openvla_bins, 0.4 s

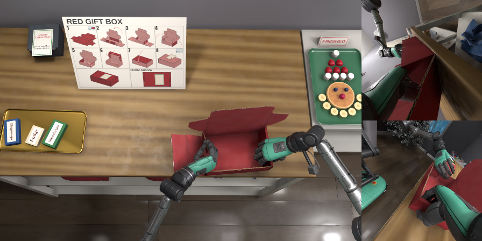R 314 147 1293, -1 38 93, -99 10 -5, 14, tips 16 36 122, 21 63 124, 4 66 124, -13 65 122, -28 66 110. L 89 93 1286, 7 -76 65, -100 -8 2, 0, tips 15 -44 122, 17 -56 125, 3 -54 126, -11 -43 119, -28 -50 109. Base. Camera 2164, 0 -31 -95

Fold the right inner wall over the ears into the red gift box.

130 128 130 129 125 123 0 128 133 127 127 123 127 128 125 128 128 126 127 128 127 128 128 128 128 128 128 128 0 127 128 128 128 128 128 128 128 127 128 128 128 128 128 128 128 128 128
